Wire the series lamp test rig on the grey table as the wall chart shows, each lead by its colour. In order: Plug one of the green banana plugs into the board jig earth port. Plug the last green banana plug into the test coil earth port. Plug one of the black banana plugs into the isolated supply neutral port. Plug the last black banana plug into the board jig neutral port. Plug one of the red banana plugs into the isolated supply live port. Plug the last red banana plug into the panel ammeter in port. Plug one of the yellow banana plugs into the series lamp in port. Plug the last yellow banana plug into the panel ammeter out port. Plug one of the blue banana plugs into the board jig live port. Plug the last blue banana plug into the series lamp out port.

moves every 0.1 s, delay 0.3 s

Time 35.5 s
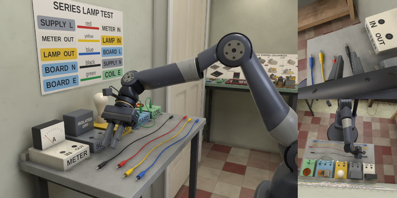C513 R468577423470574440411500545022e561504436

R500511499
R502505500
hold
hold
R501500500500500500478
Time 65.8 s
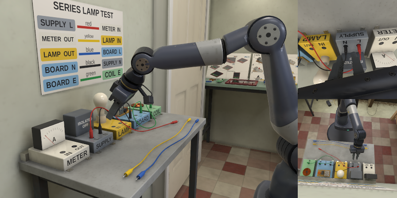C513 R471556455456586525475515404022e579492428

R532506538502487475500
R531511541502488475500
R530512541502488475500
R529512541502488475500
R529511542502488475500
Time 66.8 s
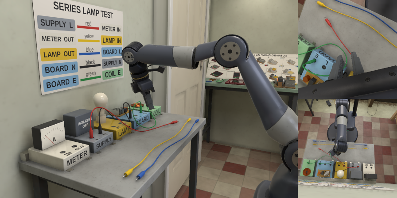C513 R505562496533591527538513408022e563505446

R523515523501492485500
R518512517501494489500
R511507511501496493500
R505503504
hold
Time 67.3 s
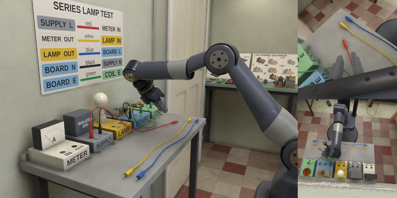C513 R519571512556574536556499417022e559510452

hold
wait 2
R508505504500499501500
R515511510500497501500
R520515514500496501500
R522518516501496501500
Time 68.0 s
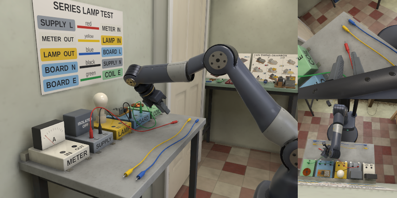C513 R519571512557574537556498417022e560510452

R518520512501496501500
R512520507500497501500
R506516503
R502511501
R501506500
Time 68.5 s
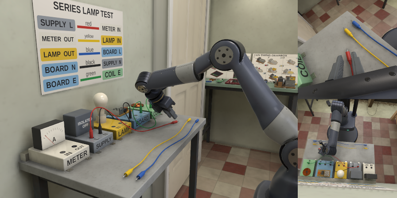C513 R529582519552574542562500422022e565507454

hold
hold
R501500500500500500478
hold
hold
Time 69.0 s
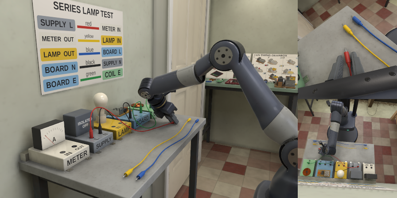C513 R530585520552574542562500422022e564507454

hold
hold
hold
R501494499
R500483498500501501500
R495471492500502504500
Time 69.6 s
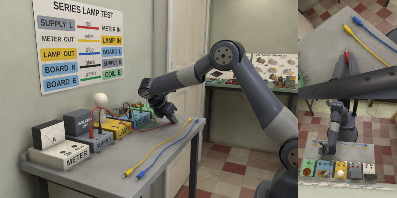C513 R530585520552574542563500422011e564507454

R488462480499504508500
R480462468498507512500
R473466459498508514500
R469475454498508515500
R468485451498509515500
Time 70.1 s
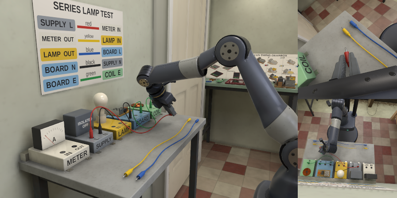C513 R524570512546580538557506418011e569502449

R466492448498509516500
R465496447498508516500
R465497448498508516500
R465498448498509515500
R464499448498509516500
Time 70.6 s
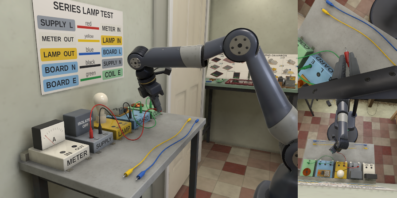C513 R506562485526592530540518410011e569499439

R464499448498509516500
R465497449498509516500
R464497448498509517500
R464497449498508517500
R464497450498508517500
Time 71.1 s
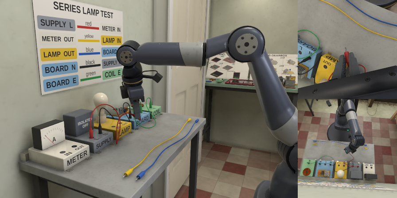C513 R485561456503597525518524405011e567499429

R465497450498508517500
R464496448498509517500
R465496450498509516500
R465496450498508516500
R465495451499508516500
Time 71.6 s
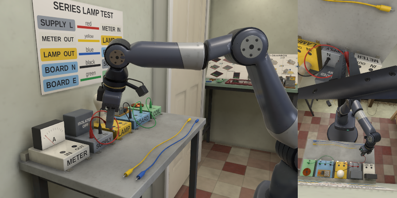C513 R465560428476594523494523403011e563501419

R465495450499508516500
R464497456498509517500
R465498470498510520500
R472501498498510520500
R484506531498509519500
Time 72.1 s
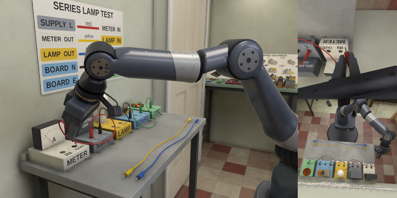C513 R445558401454585527473515405011e554510407

R493510551498508515500
R498513549498505511500
R500515536500503506500
R501515525
R501510514
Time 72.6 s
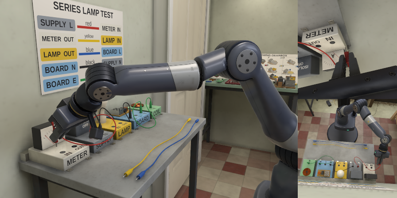C513 R436563416434568533455500411011e556507411

R501504507
hold
hold
hold
R501501500
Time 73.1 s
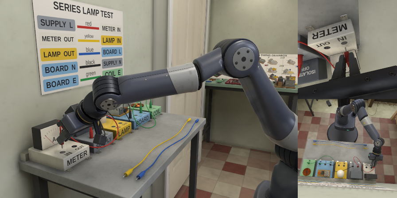C513 R436567421434567534455501411011e556507414

R501503500
R501504500
R501505500
R501505500
R502505501
R502504501
R501504500
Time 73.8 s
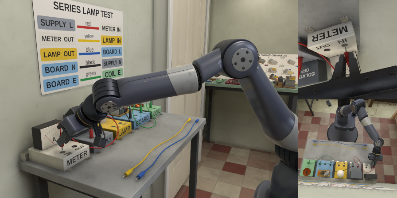C513 R436570421434567534455501411011e555508413

R501505500
R501506500499500500500
R501507500499500500500
R501507500
R501509500
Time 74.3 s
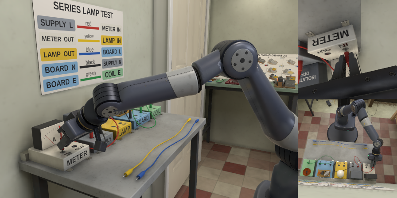C513 R436572421434567534454501411011e555508413

R501511500
R501513500
R500514501
R501513500
R501516500
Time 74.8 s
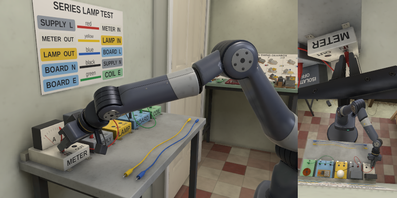C513 R436573421433566534454500411011e554508413

R501518500
R500500500500500499500
R500500500499500498500
hold
hold
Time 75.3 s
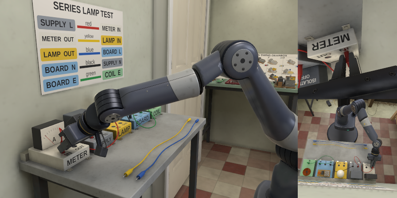C513 R436574421432564535454500411011e555508413

hold
hold
R501499500499500498500
R501498500
hold
hold
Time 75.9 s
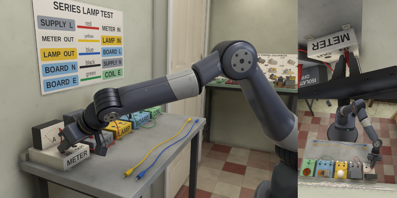C513 R436574421433566534454500411011e554508413

R501498500500500500511
hold
hold
R502499501
R506494499498501500500
R512486496496502499500
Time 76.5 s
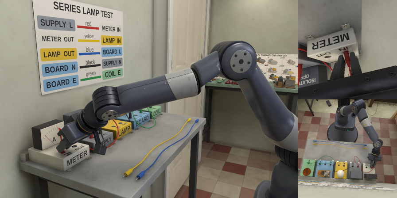C513 R436573421434567534454500411022e554508413

R519478493492506497500
R526474492487510495500
R529474493482514494500
R527479495480515493500
R524481497479516493500
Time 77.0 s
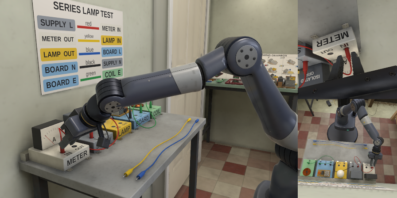C513 R442567419438572532448494415022e560503413

R523483498479516493500
R523484498479516492500
R524486498479516492500
R524491499479516493500
R525498501479517493500
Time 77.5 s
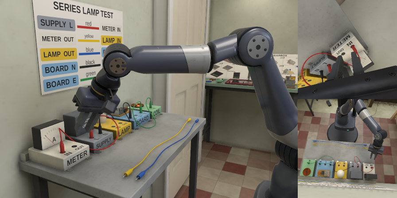C513 R455556416455588516425473440022e566499417

R525504503479516492500
R525509504479516492500
R525512505479516493500
R524512505479516493500
R524511505479516493500
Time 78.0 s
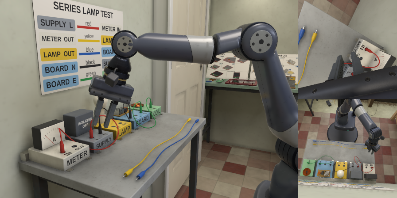C513 R469555416470595488407468482022e572496423

R524512505479516493500
R524512504479515493500
R524515503479515493500
R522515502481514493500
R519515501484513494500
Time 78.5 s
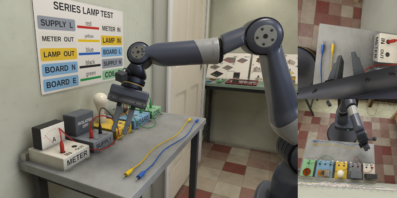C513 R481562418474589462404479518022e579492429

R515513500487510495500
R512510500490507496500
R508506500494504498500
R504502500
hold
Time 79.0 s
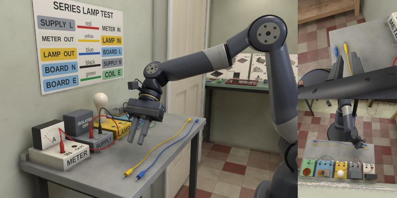C513 R491570419471576442410499544022e582491432

R500499500500500500500
hold
R499503496
R495508489
R491513483500500501500
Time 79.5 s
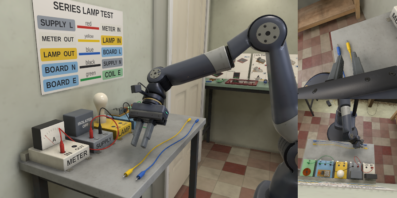C513 R492571418471574440411502546022e583491432

R487517478
R488521479501500501500
R492521485
R497518492
R500514497
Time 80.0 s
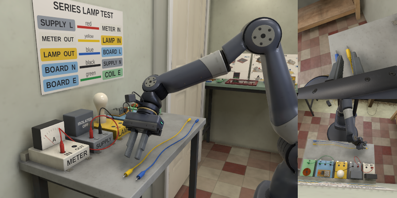C513 R486580408470575441411501546022e576494430

R501509500
hold
hold
R501501501500500500479
hold
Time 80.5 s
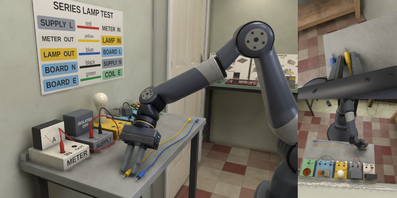C513 R485585407470574440411500546022e573495430

R501501500
hold
hold
hold
R502494500501499500500
R502483501502497500500
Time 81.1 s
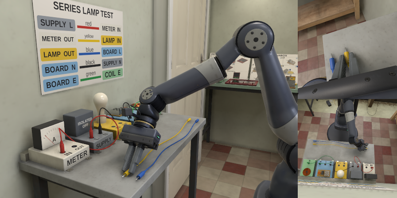C513 R485585407469574441411500546011e573495430

R500471507507494502500
R498467516514490505500
R496469524518486506500
R495473528521484507500
R494477530522484508500
